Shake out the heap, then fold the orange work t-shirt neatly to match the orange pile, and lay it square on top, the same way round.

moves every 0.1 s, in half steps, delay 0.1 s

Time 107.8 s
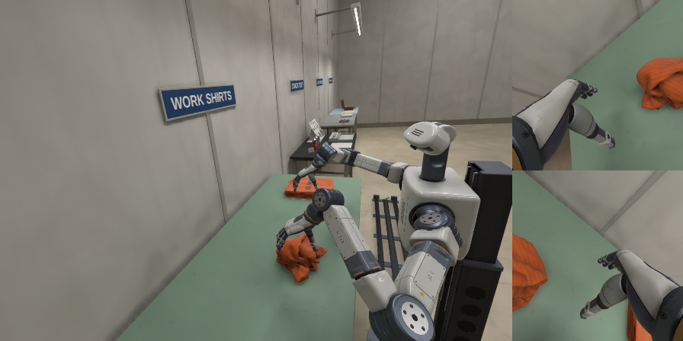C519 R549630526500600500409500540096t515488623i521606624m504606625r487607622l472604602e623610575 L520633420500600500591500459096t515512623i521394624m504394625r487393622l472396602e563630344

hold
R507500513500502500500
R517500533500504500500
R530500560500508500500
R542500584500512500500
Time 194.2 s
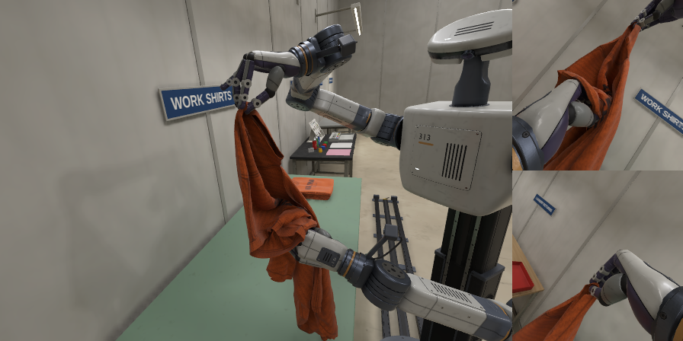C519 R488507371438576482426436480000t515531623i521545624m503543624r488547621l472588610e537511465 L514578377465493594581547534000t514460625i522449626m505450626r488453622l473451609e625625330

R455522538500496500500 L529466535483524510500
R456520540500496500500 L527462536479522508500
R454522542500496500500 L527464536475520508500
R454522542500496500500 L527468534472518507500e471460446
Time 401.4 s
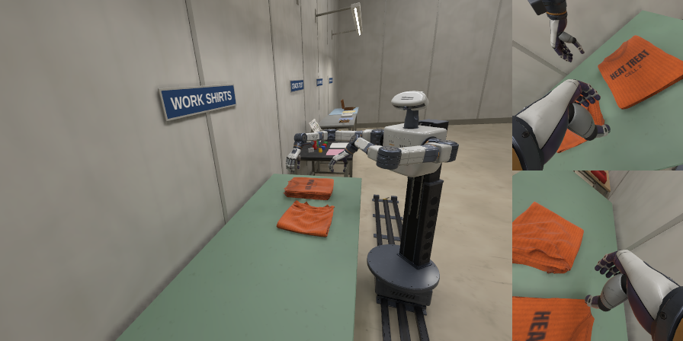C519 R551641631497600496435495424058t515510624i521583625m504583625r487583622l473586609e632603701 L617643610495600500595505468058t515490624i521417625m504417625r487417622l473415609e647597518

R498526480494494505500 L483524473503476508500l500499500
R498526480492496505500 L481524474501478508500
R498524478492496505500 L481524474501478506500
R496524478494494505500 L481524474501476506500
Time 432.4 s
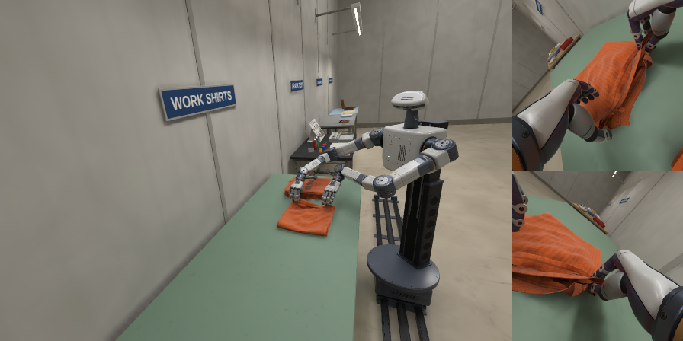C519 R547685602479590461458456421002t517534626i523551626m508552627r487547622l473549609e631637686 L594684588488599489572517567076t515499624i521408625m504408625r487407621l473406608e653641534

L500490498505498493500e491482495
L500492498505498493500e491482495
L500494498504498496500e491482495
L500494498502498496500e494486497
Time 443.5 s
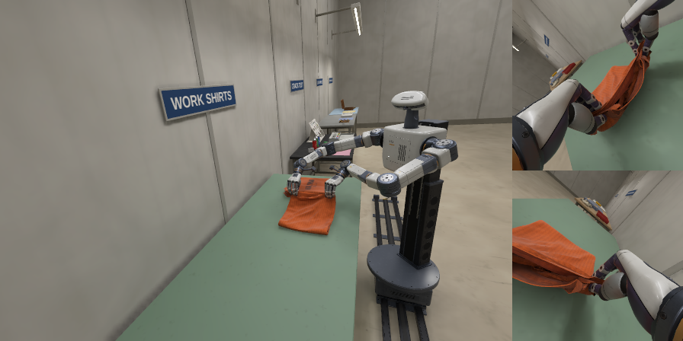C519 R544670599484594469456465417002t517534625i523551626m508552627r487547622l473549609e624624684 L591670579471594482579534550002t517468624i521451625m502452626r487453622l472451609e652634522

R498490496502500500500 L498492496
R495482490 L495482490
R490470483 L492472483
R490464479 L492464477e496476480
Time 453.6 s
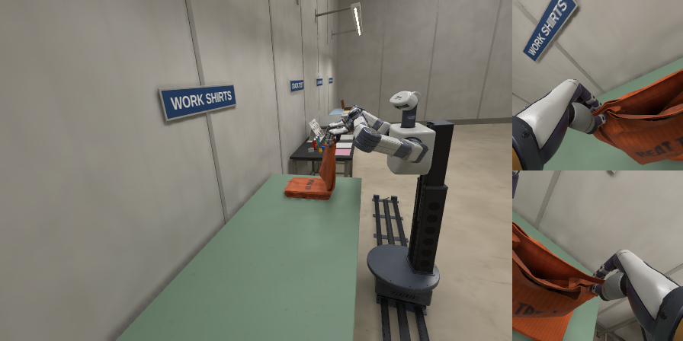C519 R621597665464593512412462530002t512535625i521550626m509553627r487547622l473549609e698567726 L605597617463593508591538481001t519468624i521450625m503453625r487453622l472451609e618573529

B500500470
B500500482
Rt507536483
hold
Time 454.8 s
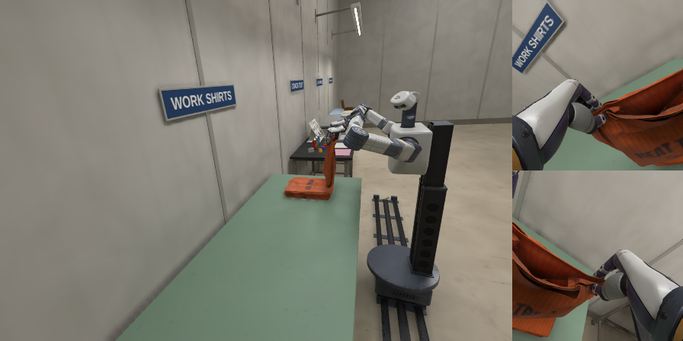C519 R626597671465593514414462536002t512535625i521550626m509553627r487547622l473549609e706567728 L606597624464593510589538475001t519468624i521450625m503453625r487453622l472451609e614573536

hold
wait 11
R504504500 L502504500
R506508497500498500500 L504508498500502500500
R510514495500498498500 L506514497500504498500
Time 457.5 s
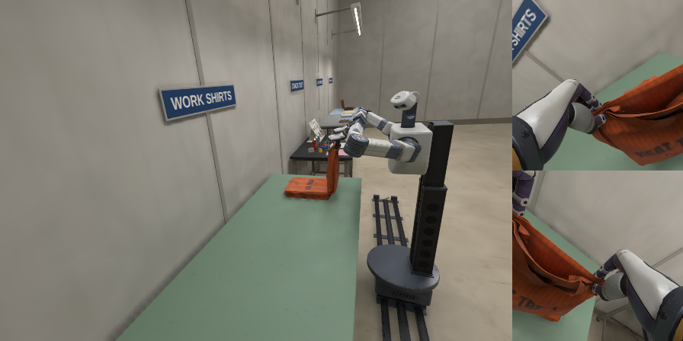C519 R630611669470595510410469530002t512535625i521550626m508553627r487547622l473549609e707573731 L606611624471595511589531466001t519468624i521450625m503453625r487453622l472451609e613581532

R483520510497498494500e498506500 L483522508498500496500
R483520510 L483518508500500496500
R483518510498500496500 L483520508500500496500
R479522510499498494500 L479522508497500494500e498506502
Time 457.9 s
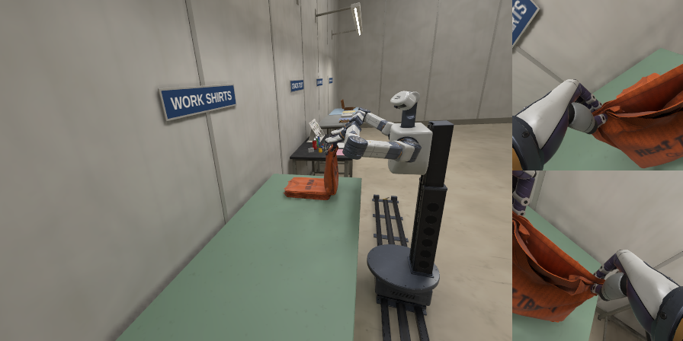C519 R627615671473596509409472530002t512535625i521550626m508553627r487547622l473549609e706575731 L603615625474596510590528466001t519468624i521450625m503453625r487453622l472451609e612584532

R475522510497498494500 L475522510497500494500
R471522513497500494500 L473520513497500494500
R471522513497500494500 L473522513497500494500
R471522513499500494500 L473524513497500494500
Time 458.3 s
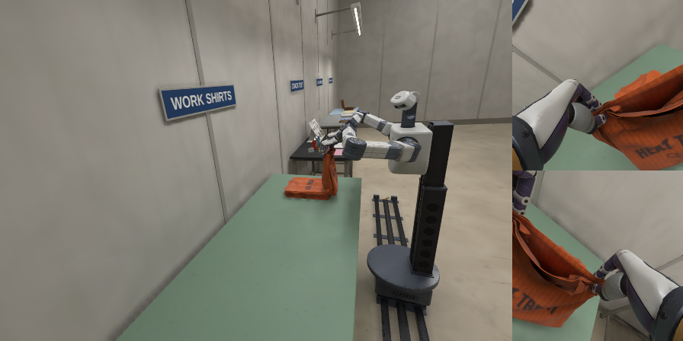C519 R621619673478597507407476530002t512535625i521550626m508553627r487547622l473549609e704578731 L598619627478597508591524465001t519468624i521450625m503453625r487453622l472451609e611585533

R473524513499500494500 L471524513497500494500
R473522513497498494500 L471522513497500494500
R471522513497498494500 L473522513497500494500
R471522513497500494500 L473522513499500494500
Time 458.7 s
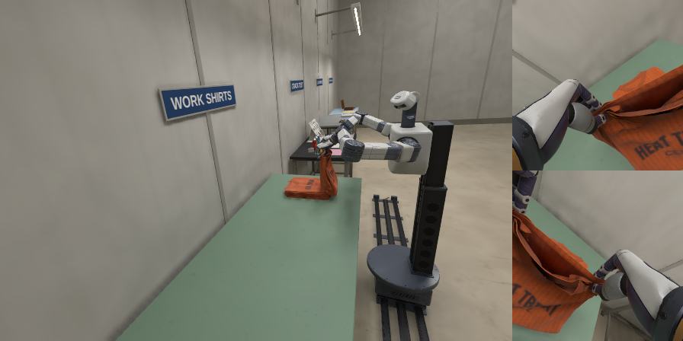C519 R615625676482598506406482529002t512535625i521550625m508553627r487547622l473549609e701580731 L592625630483598506592518465001t519468624i521450625m503453625r487453622l472451609e610588535

R473522513497500494500 L473522511499500494500
R473522513497500494500e487502493 L471522511497500494500
R471522513497500494500e485506493 L471522513497500494500
R471522513499500494500e486508495 L473522513497500494500
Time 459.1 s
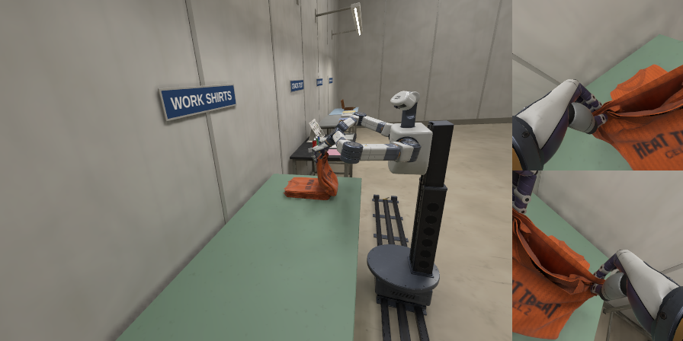C519 R609630678487599504405486529002t512535625i521550625m508552627r487547622l473549609e698582730 L586629633487599505592514465001t519468624i521450625m503454625r487453622l472451609e609591537

R473522513499498494500e486510495 L473524513497500494500
R477518510500498496500 L477518510
R483514508498500496500 L483514508500500498500
L492506503500500498500
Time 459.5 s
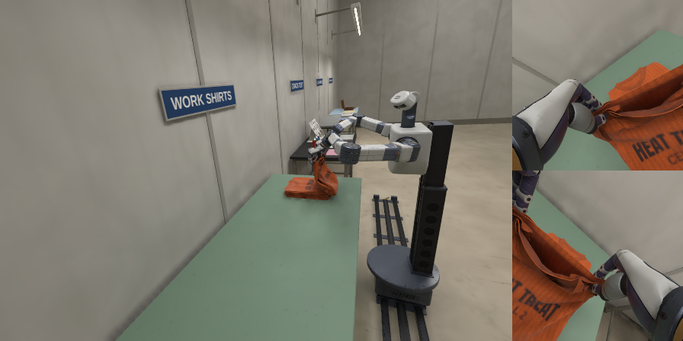C519 R605633680490599503405490529002t512535625i521550625m508552627r487547622l473549609e695584729 L582633634490599504593511464001t519468624i521450625m503454625r487453622l472451609e609593540

hold
hold
hold
hold
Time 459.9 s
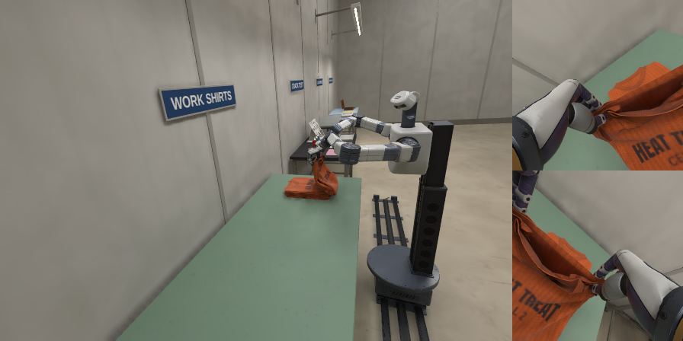C519 R605633680490599503405490529002t512535625i521550625m508552627r487547622l473549609e695584729 L582633634490599504593510464001t519468624i521451625m503454625r487453622l472451609e608593540

hold
R498500500
L500500498
R498500500
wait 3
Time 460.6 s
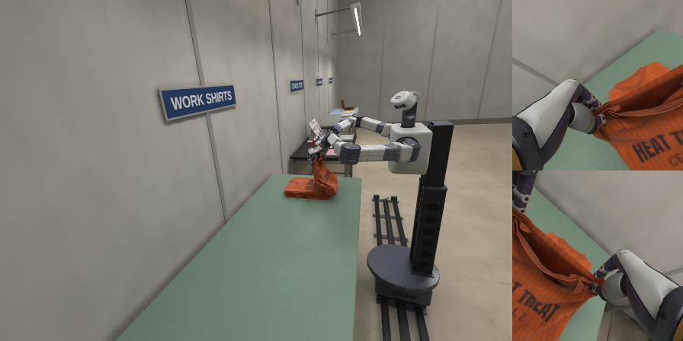C519 R605633680490599503405490529002t512535625i521550625m508552627r487547622l473549609e695584728 L582633634490599504593510464001t519468624i521451625m503454625r487453622l472451609e609593540

hold
R496502502500500498500 L494500503500500498500
R490504505500500496500 L488504505498500496500
R483506508497500494500 L481508510497500494500e499494510
R479508510497500492500 L473510511497500492500
R477510510497500490500 L471508511497500490500
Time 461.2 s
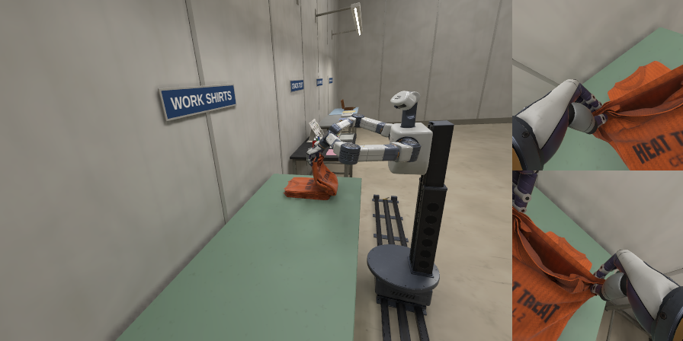C519 R602634682494600502405494529002t512535625i521550625m508552627r487547622l473549609e693585727 L579634636494600502593506464001t519468624i521451625m503454625r487453622l472451609e608592542

R477510510497500490500 L471510513495500490500
R475510510497500492500 L473510513497500492500
R475510510497500492500 L471512513497500492500
R477512510497500490500 L471510513497500492500
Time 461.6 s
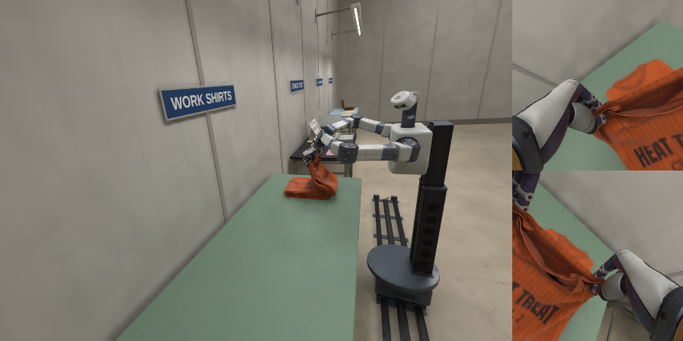C519 R598636683500600500404500529002t512535625i521550625m508552627r487547622l473549609e689586725 L574636638500600500593500464001t519468624i521451625m503454625r487453622l472451609e608594546

R477510510497500490500 L471510513495500490500
R477512510497500490500 L473512511497500490500
R477514510497500492500e481502486 L475514510497500492500
R479516510497500492500 L475516510497500492500
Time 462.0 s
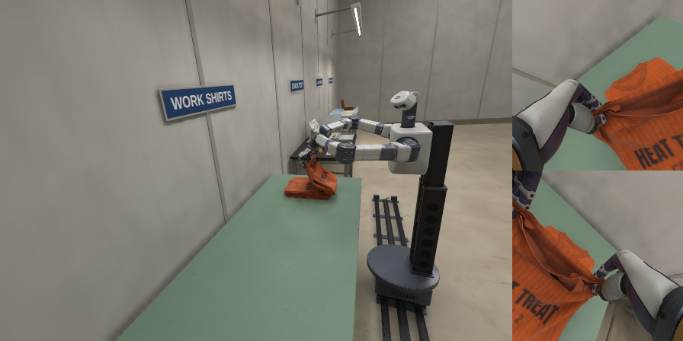C519 R593639686508600497405508529001t512535625i521550625m508552627r487547622l473549609e685587722 L568639640507600497593492464001t519468624i521451625m503454625r487453622l472451609e607595551

R479518510497500490500 L477518510495500490500
R479520510497500490500 L477520510497500490500
R477520512497500490500 L477520510497500492500
R477520510497500490500 L477520510497500492500
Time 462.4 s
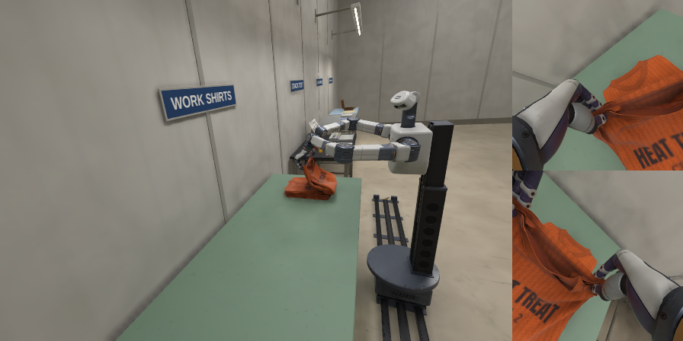C519 R589642687513599495405514529001t512535625i521549625m508552627r487547622l473549609e680589719 L564643642514599495592486464001t519468624i521451625m503454625r487453622l472451609e607597557

R477520510497500490500 L477520510495500492500
R477518510499500492500 L477520510495500490500
R479520510497500492500 L477518508497500492500
R483516508497500494500 L483516508497500492500
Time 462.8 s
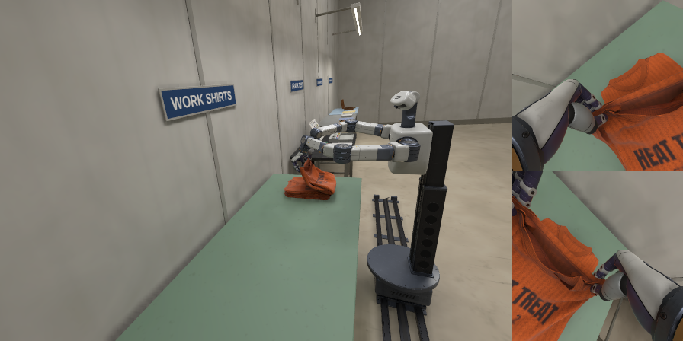C519 R584646689520598494406521529001t512535625i521549625m508552627r487547622l473549609e675592715 L559647644520598492591479465001t519468624i521451625m503454625r487453622l472451609e608599564

R488512505499500494500 L486512505
R494506503
hold
hold
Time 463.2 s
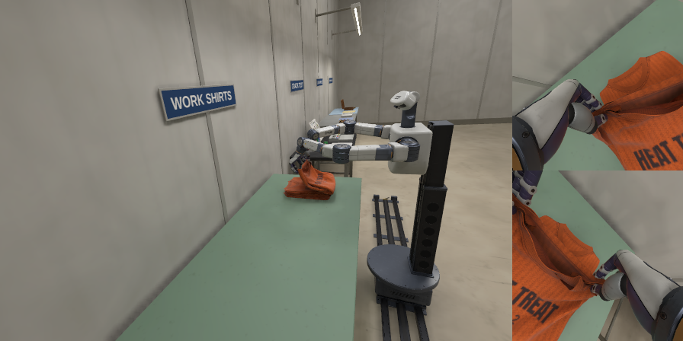C519 R582649690524597493407525528001t512535625i521549625m508552627r487547622l473549609e673593712 L557649645522597491591476465001t519468624i521451625m503454625r487453622l472451609e608600567

L500500500
hold
hold
hold
R496502502 L496502502
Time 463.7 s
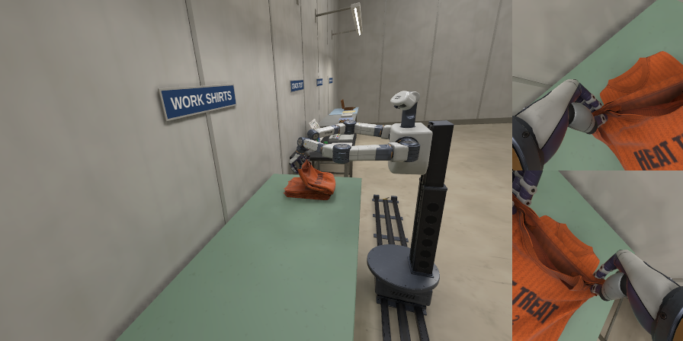C519 R582649690523597493407524528001t512535625i521549625m508552627r487547622l473549609e673593713 L557649645522597491591476465001t519468624i521451625m503454625r487453622l472451609e608600567

R492508505 L490508505
R487514507500500502500 L485514507
R481518510 L479518508500500502500
R479518510500500502500 L477518510
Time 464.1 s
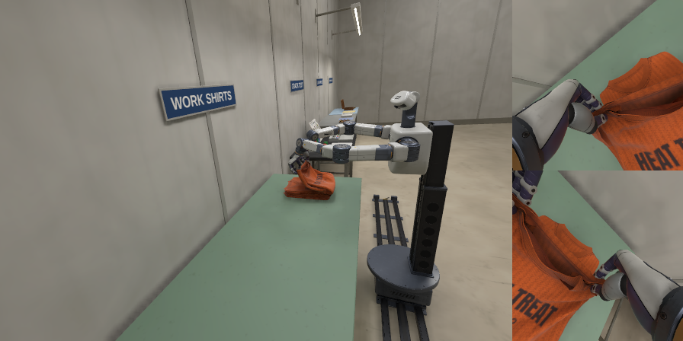C519 R579652692522597493407523528001t512535625i521549625m508552627r487547622l473549609e672595711 L554652647522597492591477465001t519468624i521451625m503454625r487453622l472451609e608601570

R479520510500500502500 L479520510
R479520510500500504500 L479520510502500502500
R479520510 L479518512502500504500
R481518510 L477518510
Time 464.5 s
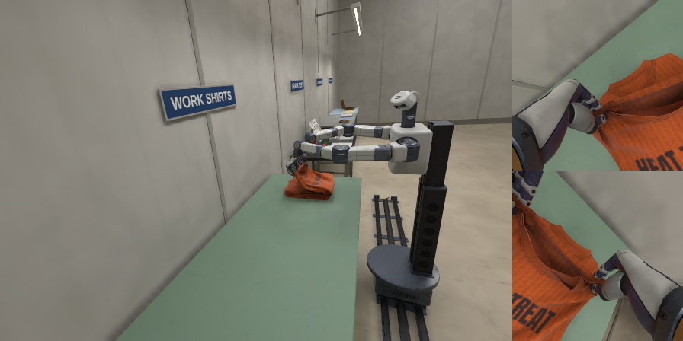C519 R575656694521598493407522528001t512535625i521549625m508552627r487547622l473549609e669598708 L549655649520598492591478465001t519468624i521451625m503454625r487453622l472451609e609604575

R481520510502500502500 L479520510500500504500
R483522508502500504500 L483522508500500504500
R484524505e495508488 L489524507502500504500
R487524507500500504500 L488524503503500506500e500506504
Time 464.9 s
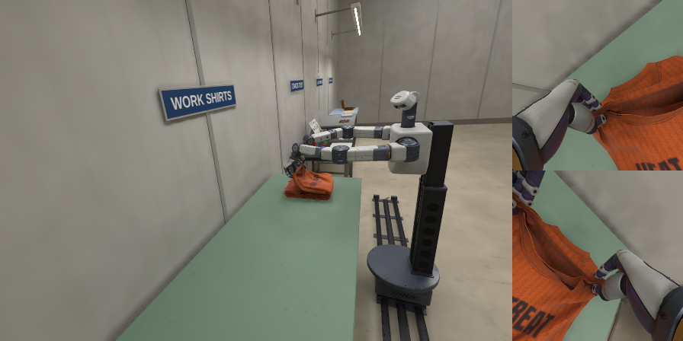C519 R572660695519598494406520528001t512535625i521549625m508552627r487547622l473549609e667601706 L546660650519598493591480465001t519468624i521451625m503454625r487453622l472451609e611606579

R486522505 L488524505503500506500
R488524505 L488522505501500506500
R488526505502500504500 L490526505500500504500
R487526507 L488524505503500506500
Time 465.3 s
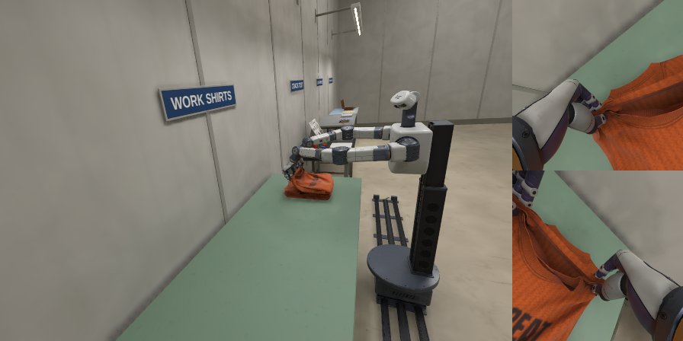C519 R569664696517598495406518529001t512535625i521549625m508552627r487547622l473549609e666603703 L544664651515599494592484464001t519468624i521451625m503454625r487453622l472451609e611608581

R487526507500500504500 L488524505
R486524505500500504500 L488524503503500506500
R488524505 L490526505
R492522503502500502500 L492524503502500504500
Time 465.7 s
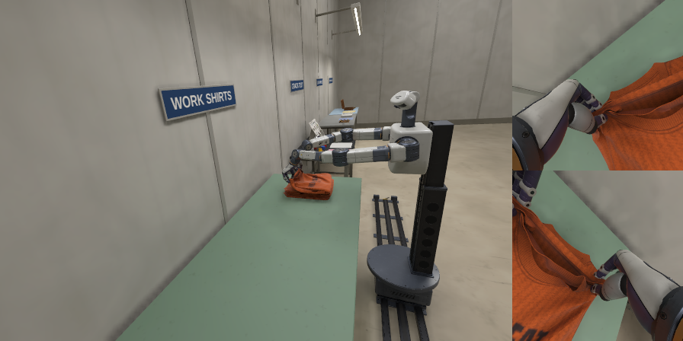C519 R566670697515599495406516529001t512535625i521549625m508552627r487547622l473549609e664607701 L542670652512599495593487464001t519468624i521451625m503454625r487453622l472451609e612611583

R494520503 L496520502
R496522502500500502500 L496520500
R496520502500500504500 L496520500500500502500
R496516502 L498518502
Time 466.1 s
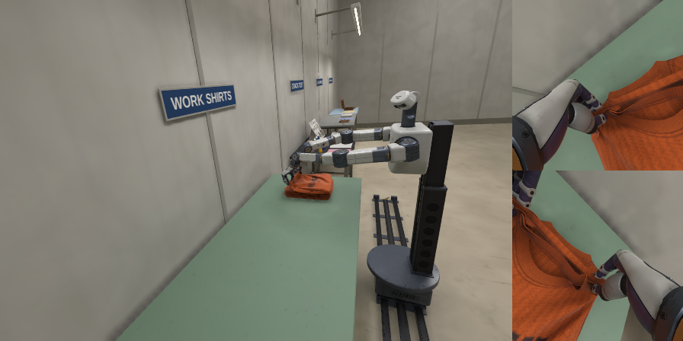C519 R565674698513599496405514529001t512535625i521549625m508552627r487547622l473549609e664610700 L541674653510599496593489464001t519468624i521451625m503454625r487453622l472451609e613613584

R498512502 L498512502500500502500
hold
R500504500
L500502500
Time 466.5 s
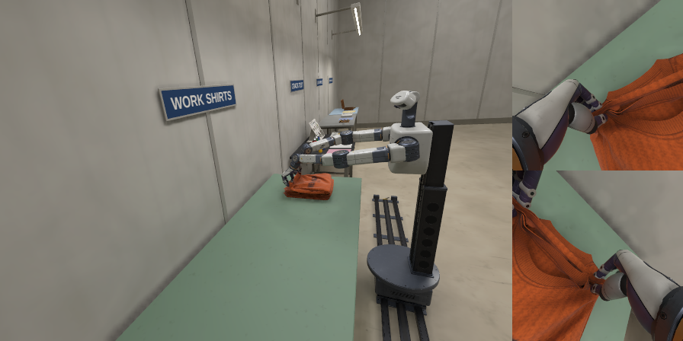C519 R565676698513599496405514529001t512535625i521549625m508552627r487547622l473549609e663610699 L541675653510599496593489464001t519468624i521451625m503454625r487453622l472451609e613614584

hold
hold
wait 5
Rt506533485i498483492m496489494r500501500l499502501 Lt500471489i498517492m502506496r500498500l500499500
Rt504518493i499496497m496499497r500507500l499507501 Lt498484495i500504497m501496499r499490501l499493501
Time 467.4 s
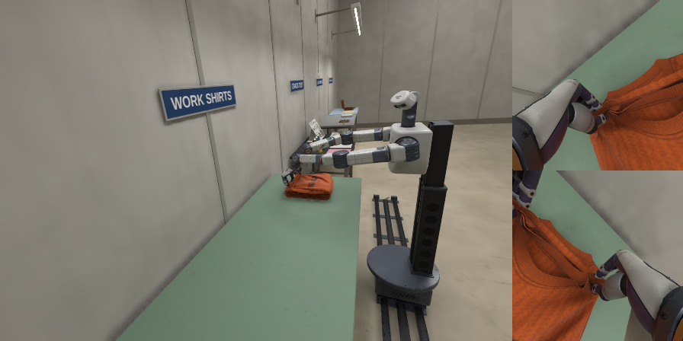C519 R565676698513599496405514529002t512535625i521550625m505553627r487548622l472550609e663610699 L541676653510599496593489464001t519468624i522450626m503453625r487452622l472450609e613614584

Rt503497499i500512501m498512500r500518500l499519501 Lt496501500i500488501m501485501r500485500l499483501
Rt503489500i500514500m500513500r499519500l500520500 Lt496509500i499486499m500484500r500480500l500480500
Rt503486500i500518499m500513498r501515500 Lt496511501i499483499m501481500r501486499l501486499
Rm500508499r501508500l501507499 Lt498509501m501489500r500491499
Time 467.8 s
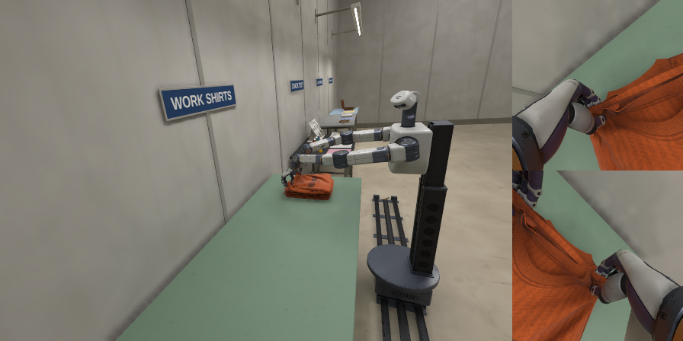C519 R565676698513599496405514529023t515527625i521564625m504565626r487567622l472570610e663611699 L540676653510599496593489464023t515473624i521436625m504436625r487433622l472431610e613614584

Rt500497500i500506500 Lt499503500i500494500l501497499
Lr500499500
Ri500499500 Lm500501500
Ri500499500
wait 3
